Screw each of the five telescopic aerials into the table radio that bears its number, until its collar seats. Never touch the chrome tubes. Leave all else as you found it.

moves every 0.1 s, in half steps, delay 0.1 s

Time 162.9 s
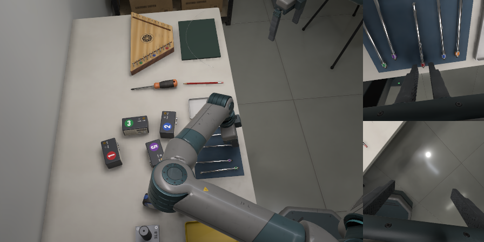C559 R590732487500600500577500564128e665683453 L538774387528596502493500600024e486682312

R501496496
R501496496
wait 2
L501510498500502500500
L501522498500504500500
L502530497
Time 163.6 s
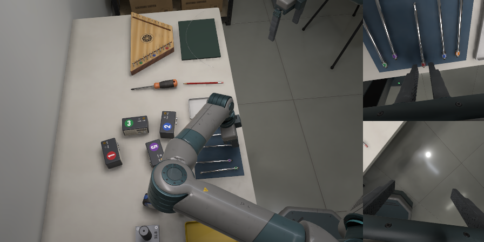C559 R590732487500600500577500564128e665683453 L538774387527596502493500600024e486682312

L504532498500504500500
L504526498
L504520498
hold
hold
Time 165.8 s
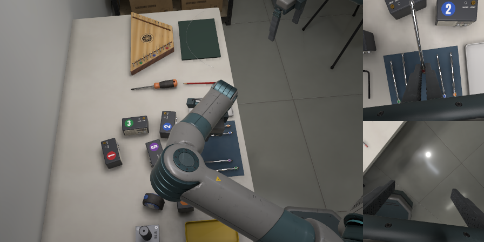C559 R590732487500600500577500564128e665683453 L505761385476597498491500600010e491664313

L325486489494494566500e504516519
L325486489493494565500e493544517
L326486487492494567500e484570513
L327488488492494567500e486574517
L327488488492494567500e488582518
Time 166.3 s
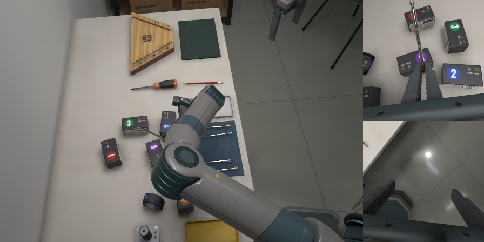C559 R590732487500600500577500564128e666683453 L466758383434574491486500599010e490670315

L329490489492496567500e494576523
L340498487491496564500e494590523
L353508486491498561500e496602524
L376524484491498557500e498614521
L400534484492500548500e501608517
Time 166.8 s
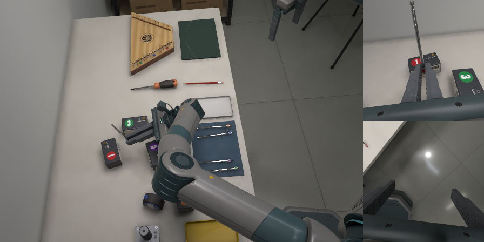C559 R590732487500600500577500564128e666683453 L434758381410540484482500598010e489687319

L437530487495502533500
hold
hold
hold
hold
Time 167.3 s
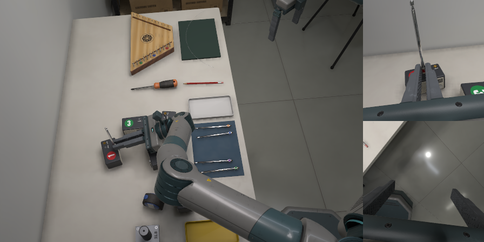C559 R590732487500600500577500564128e666683453 L426762380405526484483500599010e489696320

hold
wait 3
L501500498
hold
hold
L501498498
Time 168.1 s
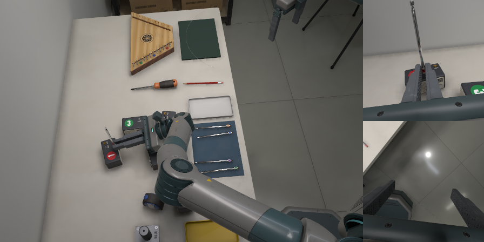C559 R590732487500600500577500564128e666683453 L426763380405526484483500599010e489696320

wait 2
Re491500499 L486498507e504522508
L470498516e505534511
L457500524e509538516
L455500525
L461500522
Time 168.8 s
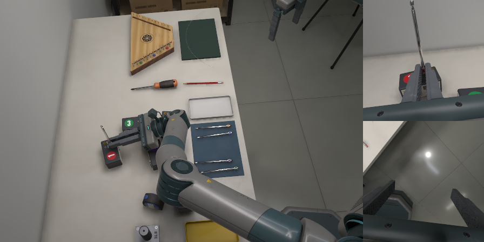C559 R590732487500600500577500564128e666683453 L420763383405526483483500598010e490701321

L469500518
L479502510
L485504504
L491506499
L492506497
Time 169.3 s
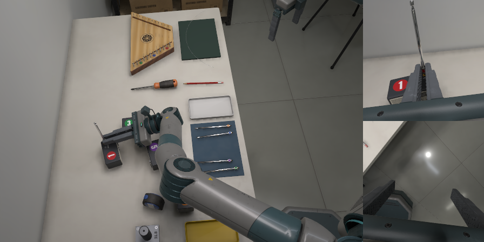C559 R590732487500600500577500564128e666683453 L415764386405526484483500599010e491703323

L495506497
L498506496
L499506497
L499504497500502500500
L499502497500514500500
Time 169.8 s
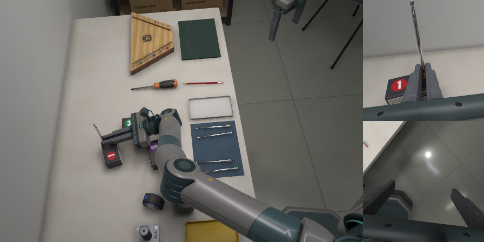C559 R590732487500600500577500564128e666683453 L414766386405526484484500599010e491704323

L499500497500528500500e471496450
L499500497500538500500
L499498497500540500500e462494420
L499500497500530500500
hold
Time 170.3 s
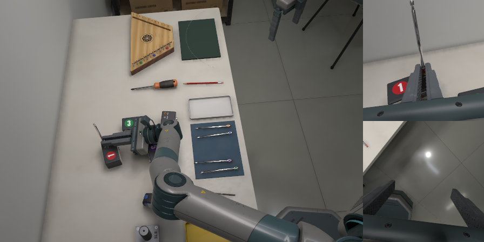C559 R590732487500600500577500564128e666683453 L414766386404526506506500600010e484702310

hold
hold
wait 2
L502496497
L502494497
L502492497
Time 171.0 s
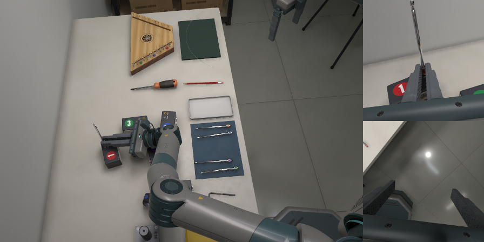C559 R590732487500600500577500564128e666683453 L414766386404526509509500600010e483702308

hold
L501490498
hold
hold
hold
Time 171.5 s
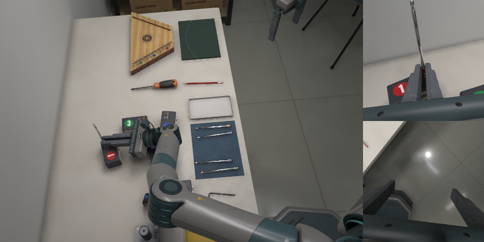C559 R589732487500600500577500564128e666683453 L414765386404526509509500600010e483701308

L501496498
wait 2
L502500497
L502504497
hold
L501500498499500497514
L503496499498498484500
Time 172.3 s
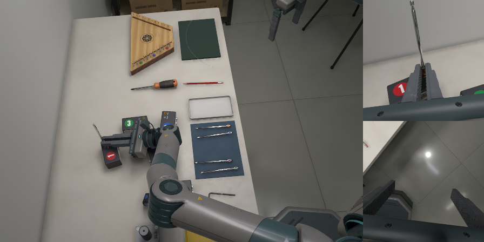C559 R590732487500600500577500564128e666683453 L414766386404526509509500600010e483702308

L503492499497494469500
L501492498497488455500
L501492498498480446500
L501496498501472441500
L504498501504462440500
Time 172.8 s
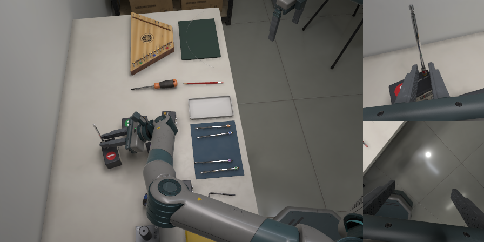C559 R590732487500600500577500564128e666683453 L414765385411546502503500600024e483697307

L506500499508454445500
L506500499510450449500
L507502497512450457500
L505502496511454466500
L507502497507466478500
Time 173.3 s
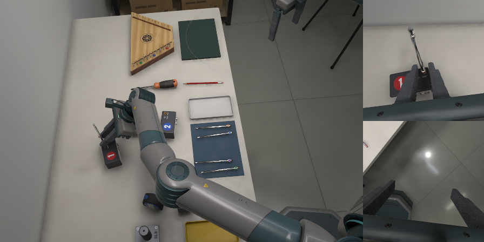C559 R589732487500600500577500564128e666683453 L414765386440577480469500595024e491697324

L505500496505482489476
hold
hold
hold
hold
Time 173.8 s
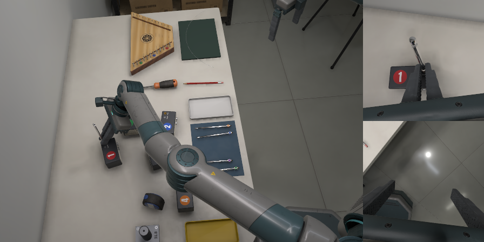C559 R590732487500600500577500564128e666683453 L414765386448582476458500591009e494699329

L502500497500510500500
L502504497500528500500
L501506498500546500500e454484421
L501506498500558500500
L501506498501568498500
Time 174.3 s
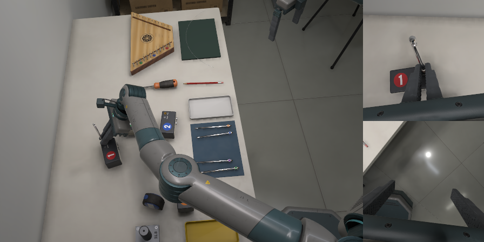C559 R590732487500600500577500564128e666683453 L414766386444582487478500598009e488696317

L501506498499576497500
L503506499499586497500
L503506499498594499500e466500386
L504506501500596500500
L504506501500596500500
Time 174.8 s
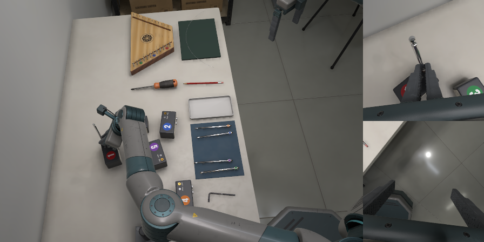C559 R590732487500600500577500564128e666683453 L414766386446582521537500593009e479694293

L504506501498590499500
L504506501498584499500
L504506501500562500500
L504506501500536500500
hold
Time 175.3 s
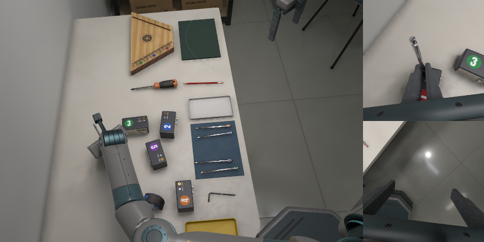C559 R590732486500600500577500564128e666683453 L414766386463582545577499564009e477696281

hold
hold
hold
L504506501498502499513
hold
hold
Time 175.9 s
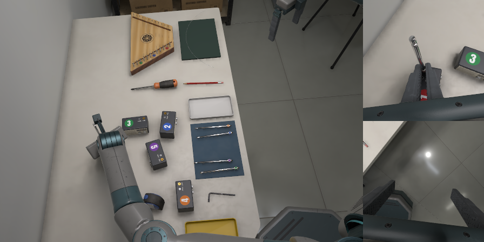C559 R589732487500600500577500564128e666683453 L414767386465582545579500561022e477697281

hold
L503494499502492501500
L501492498500470500500
Re491504499 L499492497500446500500e506512535
L499490497500424500500e508530556
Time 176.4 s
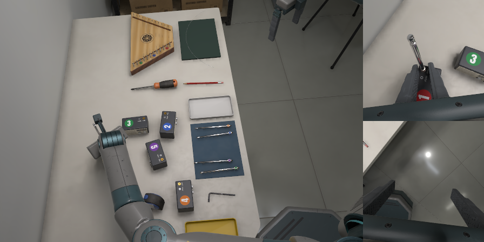C559 R589732486500600500577500564128e666683453 L414766386462582542574500567022e477696282

L499492494499404502500e515536585
L499492494499386502500
L499496494499378502500
L502494497501378503500
L503496495498394503500
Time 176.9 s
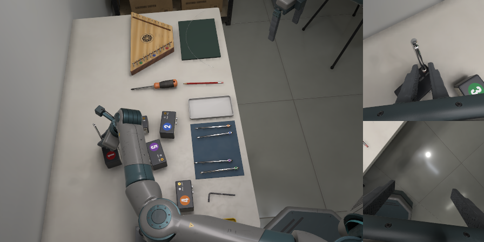C559 R589732486500600500577500564128e666683453 L413766386445583512521499598022e480701298

L506494494498414503500
L507496493499432502500
L507496493499456502500
hold
hold
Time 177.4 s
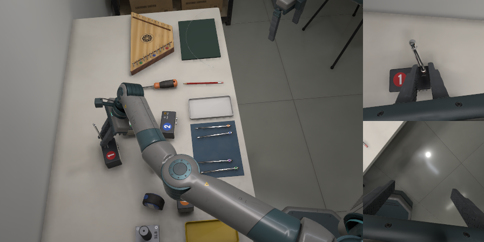C559 R590732487500600500577500564128e666683453 L414765386448582478461500592022e493702328

L503498495499498502478
hold
hold
hold
L502500497500504500500
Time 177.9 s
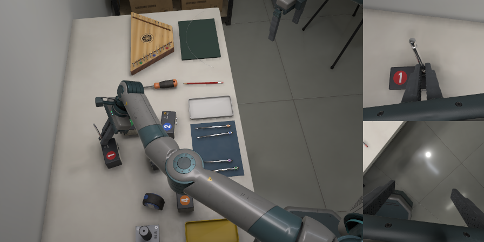C559 R590732487500600500577500564128e666683453 L414765385448582476459500591010e494702328

L502504497500522500500
L501508498501542498500
L501508498501564498500e441498386
L501508498501580498500e441496369
L503508499499594497500
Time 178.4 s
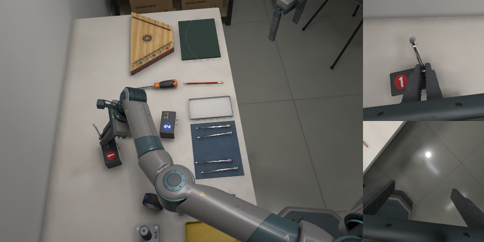C559 R590732487500600500577500564128e666683453 L414765386443581490482500598010e487702317

L503508499499604497500
L504508501498610499500
L504508501498612499500
L504508501498606499500
L504508501498594499500e493504445
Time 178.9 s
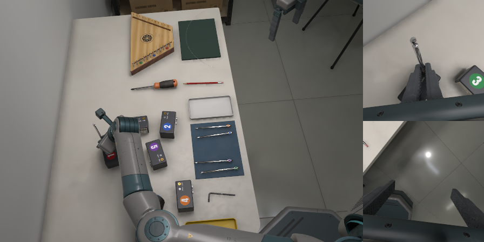C559 R590732486500600500577500564128e666683453 L414765386451582531553499585010e478702288

L504506501499564502500e497502472
hold
hold
hold
L504506498498502499500
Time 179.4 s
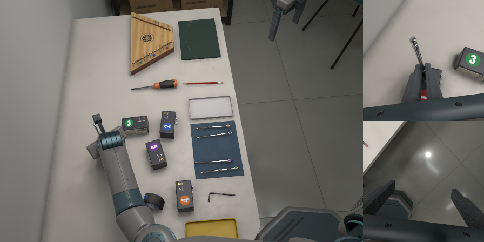C559 R590732487500600500577500564128e665683453 L414765386464581546579500562010e477702280

L504506498498502499500
hold
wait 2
L504506498498500499513
hold
hold
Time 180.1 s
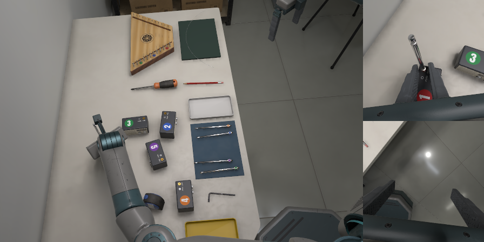C559 R589732487500600500577500564128e666683453 L414767386465582546579500561023e477702280

hold
L503494499500486500500
L501492498500458500500e503518531
L501490498500432500500e508538549
L501492498500408500500e515544578
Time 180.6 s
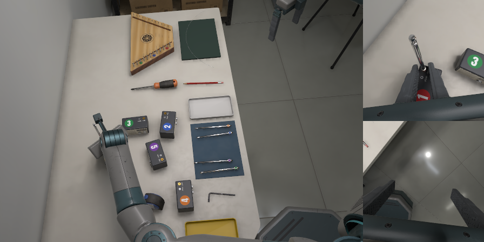C559 R589732486500600500577500564128e666683453 L414766386458582539567500574023e477704282

L498494496500390500500e523528616
L499494494499378502500
L500494493499372502500
L503494495498386503500
L506494494498404503500
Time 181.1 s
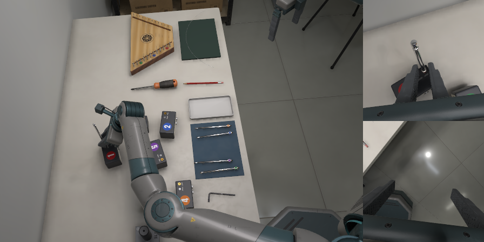C559 R589732487500600500577500564128e666683453 L413766386444583501501499600023e482707302

L506494494498424503500
L507496493499448502500
L507496493499470502500
L504496493
L502496494499496502477
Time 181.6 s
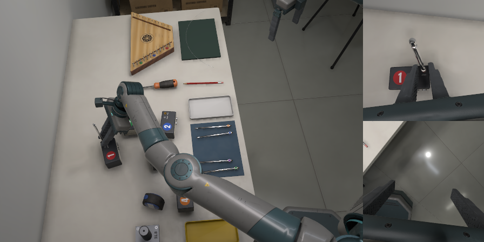C559 R590732487500600500577500564128e666683453 L414766385448582477459500591023e494706328

hold
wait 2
L502498497
L502502497500516500500
L501506498500536500500
L501508498500560500500
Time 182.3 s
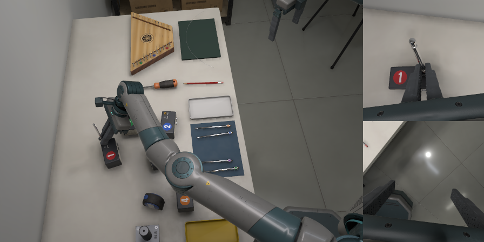C559 R590732487500600500577500564128e666683453 L414765386447582477460500592010e494706327

L502506497501576498500e440510371
L503508499501590498500
L503508499499602497500
L504508501498608499500
L506508499498612499500
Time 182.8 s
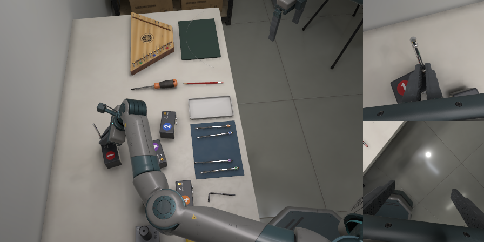C559 R590732486500600500577500564128e666683453 L414766386443582508512499599010e481708300

L506508499498608499500
L506508499497600501500e490496436
L506506499497572501500
L506506499497542501500
L504506498
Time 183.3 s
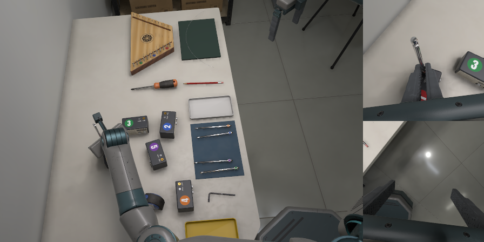C559 R590732486500600500577500564128e666683453 L414766386462581544575499567010e477708280

hold
L504506498
hold
L504506498498500499513
hold
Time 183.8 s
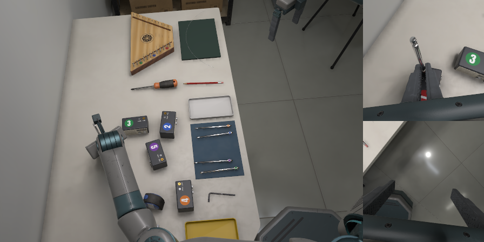C559 R589732487500600500577500564128e666683453 L414766386465581546580500561012e477708279

hold
hold
L503494499500488500500
L503494499500460500500e507524526
L501490498500432500500e512542551
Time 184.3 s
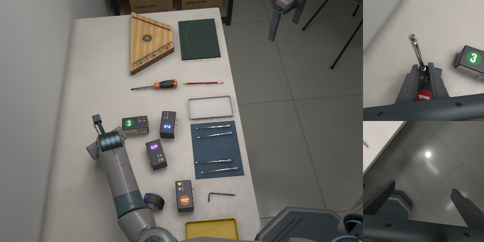C559 R589732486500600500577500564128e666683453 L414767386465582545579500562023e477708280

L499492497499406502500e520550585
L499492494499388502500e527530619
L499496494499376502500
L500494493501372503500
L503494492498384503500
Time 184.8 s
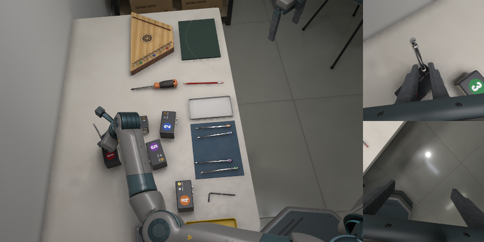C559 R589732487500600500577500564128e666683453 L413766386445583511519499598023e483714302

L504494493498404503500
L507494493498422503500
L507494493499446502500
hold
hold
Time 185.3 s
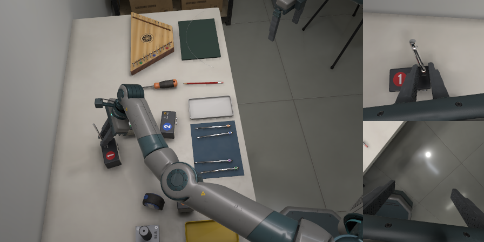C559 R590732487500600500577500564128e666683453 L414766386447582479463500593023e493710325

L503498495499496502477
hold
hold
hold
L502500497500502500500
L501502498500516500500
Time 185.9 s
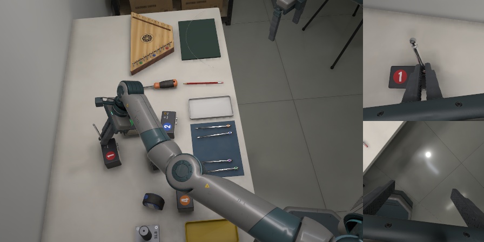C559 R590732487500600500577500564128e666683453 L414765385448582476458500591009e495709329

L501508498500536500500
L501508498500558500500
L502508497501574498500
L501508498499588497500
L503508499499600497500e453516361
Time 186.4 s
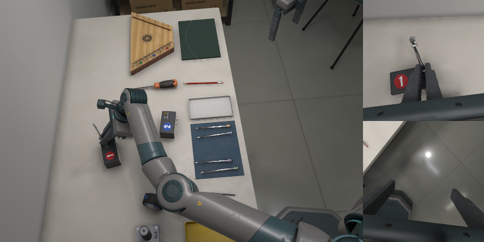C559 R590732487500600500577500564128e666683453 L414765386442581494490500599009e485714308

L503508499499608497500e462508366
L504508501499610497500e472502380
L504508501498608499500
L506508499498602499500
L506508499497578501500
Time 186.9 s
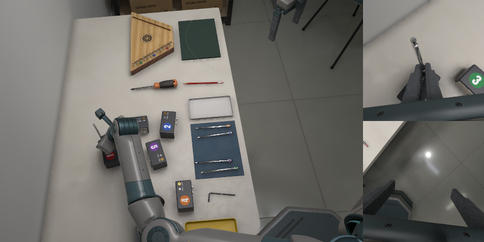C559 R590732486500600500577500564128e665683453 L414765386454582535560499580009e479714283

hold
hold
hold
hold
hold
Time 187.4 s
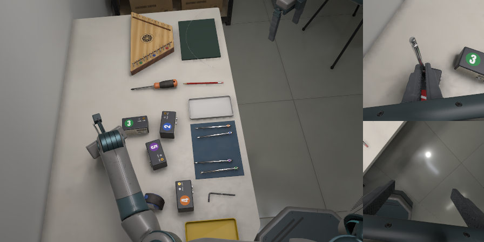C559 R590732487500600500577500564128e665683453 L414765386464581546579500561009e478714280

L504508498498502499513
hold
hold
hold
L501494498500490500500
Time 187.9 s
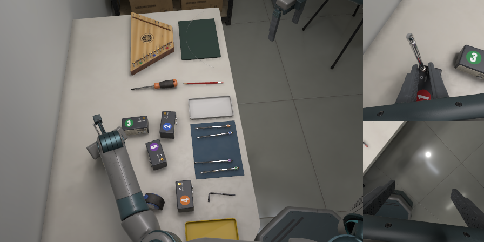C559 R589732487500600500577500564128e666683453 L414767386465582545580500561022e478715280

L501492498500460500500e509528533
L501490498500428500500e519550561
L499492497500400500500e528552595
L499492494500382500500
L499494494501374503500
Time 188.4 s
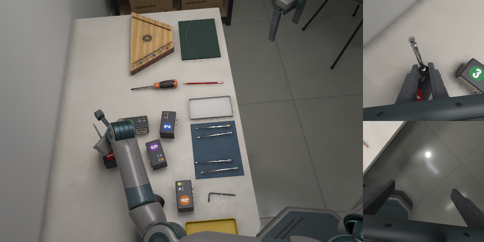C559 R589732486500600500577500564128e666683453 L414766386452583529550500586022e480720287

L502494494499372504500
L503494495498386503500
L506492494498406503500
L506492494498424503500
L507494493498450503500
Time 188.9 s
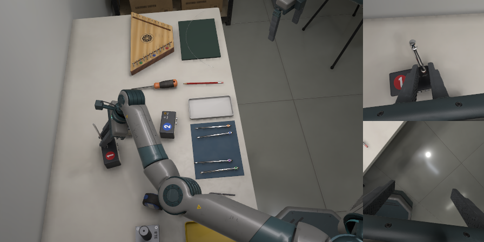C559 R589732487500600500577500564128e666683453 L413766386445583486474500597022e490718317

L506494494499472502500
hold
L503498495500496500478
hold
hold
